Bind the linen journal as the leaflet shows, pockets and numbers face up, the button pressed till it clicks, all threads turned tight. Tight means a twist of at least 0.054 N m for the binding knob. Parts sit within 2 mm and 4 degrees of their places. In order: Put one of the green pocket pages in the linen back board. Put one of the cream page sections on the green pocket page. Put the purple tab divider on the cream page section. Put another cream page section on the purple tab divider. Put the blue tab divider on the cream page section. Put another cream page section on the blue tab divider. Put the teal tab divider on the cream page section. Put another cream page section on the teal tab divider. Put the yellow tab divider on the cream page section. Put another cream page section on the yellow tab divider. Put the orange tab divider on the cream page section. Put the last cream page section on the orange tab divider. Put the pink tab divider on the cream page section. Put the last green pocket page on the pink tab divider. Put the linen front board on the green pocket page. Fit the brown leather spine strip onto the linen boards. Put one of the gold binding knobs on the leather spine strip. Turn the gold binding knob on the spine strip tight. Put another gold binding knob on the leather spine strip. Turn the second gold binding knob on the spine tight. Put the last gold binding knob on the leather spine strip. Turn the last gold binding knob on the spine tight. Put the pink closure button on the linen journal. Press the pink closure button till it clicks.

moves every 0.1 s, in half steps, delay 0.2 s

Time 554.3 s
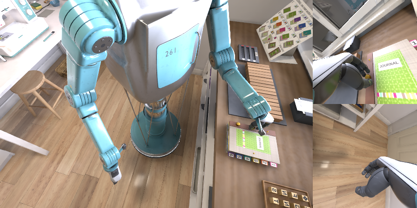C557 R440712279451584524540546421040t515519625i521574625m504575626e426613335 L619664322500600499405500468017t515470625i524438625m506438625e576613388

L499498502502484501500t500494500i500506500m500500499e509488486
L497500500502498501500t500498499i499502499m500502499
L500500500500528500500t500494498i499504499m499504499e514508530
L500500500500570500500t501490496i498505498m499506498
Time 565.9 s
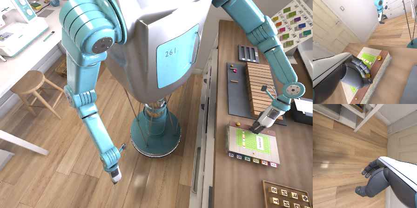C557 R440712280451584524540546421040t515519625i521574625m504575626e426613335 L619664323501600501547499588016t517468625i525438626m507437626e613588404

L497500500499430502500
L496500499497434500500t499501500
L496500499500432500500
L498500499500422500500i499500500m500501500
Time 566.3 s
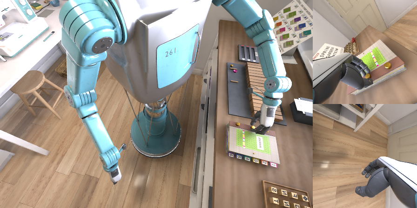C557 R440712279451584524540546421040t515519625i521574625m504575626e426613335 L619664323500600501496499600018t516469625i525437626m507436626e613589413

L501500498498410499500i499500499
L503500500498400499500
L503500500501396498500
L501500498501394498500
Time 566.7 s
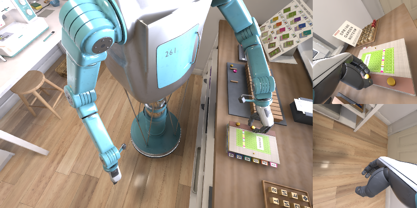C557 R440712279451584524540546421040t515519625i521574625m504575626e426613335 L618664322499600500437500578018t516470625i524437625m507437626e604600414

L501500498501392498500
L500502500501392498500
L497502500503394500500
L497502500503394500500e450492394
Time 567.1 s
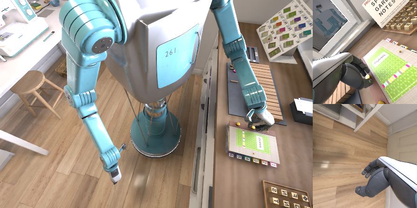C557 R440712279451584524540546421040t515519625i521574625m504575626e426613335 L619664322500600499400500510018t516470625i524437625m507437626e589610399

L497502500503398500500
L497500500503434500500
L494500501503474500500
hold
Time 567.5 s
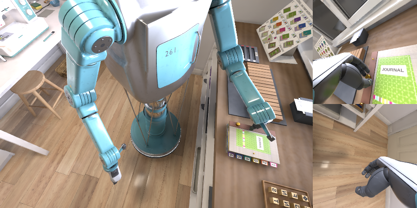C557 R440712279451584524540546421040t515519625i521574625m504575626e426613334 L619664322500600499416500446018t516470625i524437625m507437626e581607380

L499502502502500501500
Lt499496499i500501500m500503499
L500500500502498501500t499493499i500504500m500506499
L500500500500494500500m500506500
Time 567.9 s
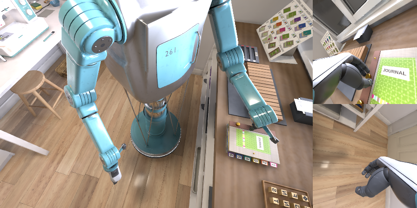C557 R440712279451584524540546421040t515519625i521574625m504575626e426613334 L618664322500600500417500444018t516470625i524437625m507437626e580607379

Lt500501500i500504500m499500500
L500500500500504500500t501498499i499500500m500502499
L500500500500540500500t501493498i499501499m500503498
L500500500500580500500t501490497i499502499m500505498
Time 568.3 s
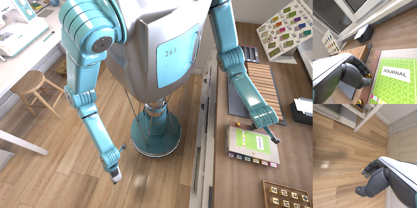C557 R440712279451584524540546421040t515519625i521574625m504575626e426613334 L619664322500600500418500443013t515468624i524439625m506439626e580607378

L500500500500600500500i500503499e547516600
L500500500500604500500t500490497i500504499m500505498
L500500500499606502500
L500500500499606502500
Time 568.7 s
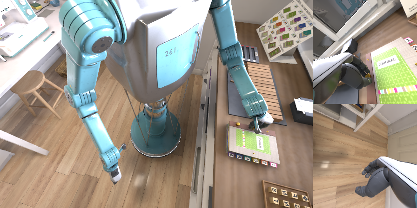C557 R440712280451584524540546421040t515519625i521574625m504575626e426613335 L618664322500600500400500497011t516466624i523439625m506440625e586610392

L500500500499606502500e566456572
L500500500499606502500
L498500499500604503500
L498500499500600503500
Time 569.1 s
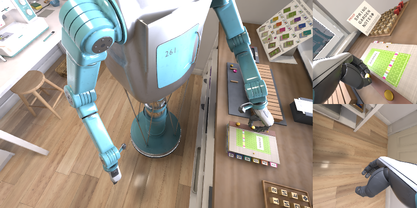C557 R440712280451584524540546421040t515519625i521574625m504575626e426613335 L619664323500600501428500569011t515465624i524440625m507440625e599605410

L500500500499588502500
L502500501499574502500
L502500501499566502500
L502500501500566500500
